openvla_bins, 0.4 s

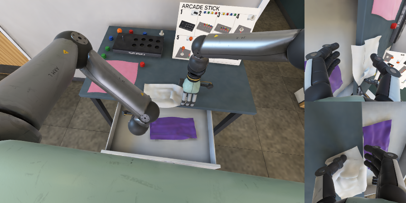R 180 -13 761, -3 63 78, -13 77 -63, 44, tips 0 -31 144, 23 30 146, 0 31 146, -23 30 147. L -27 27 752, 10 -25 96, 11 -96 -26, 79, tips 0 49 145, 23 -48 147, 0 -48 147, -23 -48 146. Base. Head 8 60. Camera 1476, 0 -50 -87

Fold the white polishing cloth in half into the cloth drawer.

128 134 125 128 128 128 93 128 128 128 128 128 128 128 128 128 128 128 128 128 128 128 128 128 128 162 128 128 128 128 128 128 128 128 128 128 128 128 128 128 128 128 128
